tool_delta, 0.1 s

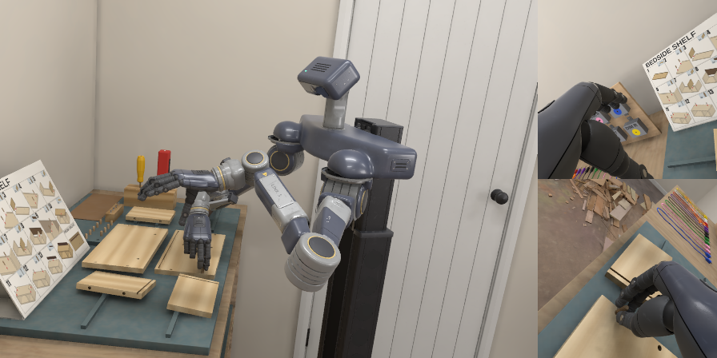R -123 616 1356, 5 100 -5, 15 -5 -99, 0, tips 15 41 125, 24 58 127, 6 54 125, -10 40 64, -22 39 58. L -207 392 1153, -54 82 -18, 78 57 26, 96, tips 15 12 123, 21 -106 124, 4 -106 125, -13 -107 122, -28 -104 102. Base. Camera 678, 3 25 97, 99 -10 0

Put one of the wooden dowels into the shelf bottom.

R500500500500500500507t500496500i500504499m500505500r500500500l500500500 L500500500 B500500500
